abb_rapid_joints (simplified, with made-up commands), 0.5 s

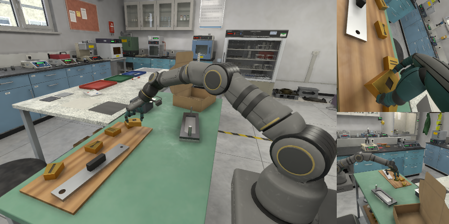R joints 32 54 2 53 37 52 -89, 625 -233 879, 13 -16 -98, 81 59 1, 34, tips 13 8 105, 14 69 105, 5 38 53. Torso joints 480. Base. Camera 249 396 1224, 29 -88 -39, -95 -32 2
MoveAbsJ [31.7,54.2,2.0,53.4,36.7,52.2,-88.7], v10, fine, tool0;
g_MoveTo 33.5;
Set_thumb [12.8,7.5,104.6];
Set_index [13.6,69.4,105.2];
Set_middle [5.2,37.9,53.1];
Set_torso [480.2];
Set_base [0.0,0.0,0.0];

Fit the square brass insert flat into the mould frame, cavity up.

MoveAbsJ [28.8,39.6,-2.9,77.4,38.5,33.9,-76.9], v200, fine, tool0;
g_MoveTo 18.3;
Set_thumb [13.8,29.2,101.6];
Set_index [14.9,48.3,101.7];
Set_middle [5.2,38.0,53.1];
Set_base [0.2,0.0,0.0];
